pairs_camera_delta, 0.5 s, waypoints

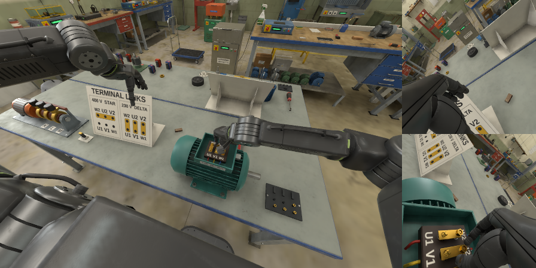R 73 45 542, 0 64 77, -44 -69 58, 8, tips 12 25 105, 13 54 105, 6 37 59, -8 34 54, -18 33 49. L -220 -140 474, 0 64 76, -12 76 -64, 81, tips 13 10 103, 18 -89 104, 3 -90 105, -11 -90 102, -24 -88 86. Base. Camera 677, 0 -64 -77

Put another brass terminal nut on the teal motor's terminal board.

R: position x=+2 y=-11 z=-15 grip=+1 thumb thumb_x=+0 thumb_y=+1 thumb_z=+0 index index_x=+0 index_y=+0 index_z=+0 middle middle_x=+0 middle_y=+0 middle_z=+2 ring ring_x=+0 ring_y=+0 ring_z=+1 little little_x=+0 little_y=+0 little_z=+1 | base forward=+0 left=+0 turn_left=+0.0
